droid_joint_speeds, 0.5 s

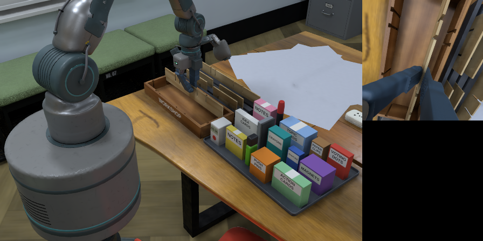R joints 8 35 119 -2 25 104, 492 -69 826, 0 -2 -100, 94 -35 1, 3. Torso joints 162. Base. Camera -513 -756 1556, 66 48 -58, 57 -82 -3

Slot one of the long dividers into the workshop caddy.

[0.00, 0.05, 0.00, 0.00, -0.05, 0.00, 1.00, 0.000, 0.000, 0.000, 0.000]
